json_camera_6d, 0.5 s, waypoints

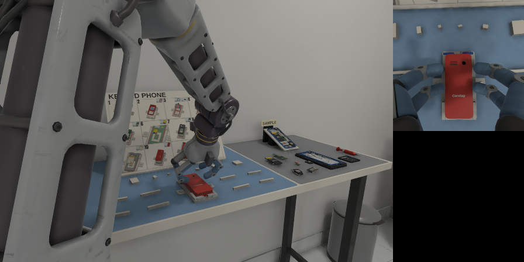R -9 128 687, -22 74 63, 91 -8 41, 44, tips 18 -30 131, 18 30 131, -18 31 132, -18 -31 132. Base. Camera 323, 0 -97 -23
{"arm": {"position": [-0.009, 0.128, 0.687], "rotation": [-0.356, -0.666, 0.656, 0.909, -0.084, 0.408], "gripper": 0.044, "thumb": [0.018, -0.030, 0.131], "index": [0.018, 0.030, 0.131], "middle": [-0.018, 0.031, 0.132], "ring": [-0.018, -0.031, 0.132]}, "base": [0.000, 0.000, 0.000]}

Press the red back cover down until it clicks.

{"arm": {"position": [-0.011, 0.132, 0.690], "rotation": [-0.368, -0.659, 0.656, 0.906, -0.094, 0.414], "gripper": 0.035, "thumb": [0.018, -0.025, 0.130], "index": [0.018, 0.025, 0.130], "middle": [-0.018, 0.026, 0.130], "ring": [-0.018, -0.026, 0.131]}, "base": [0.000, 0.000, 0.000]}
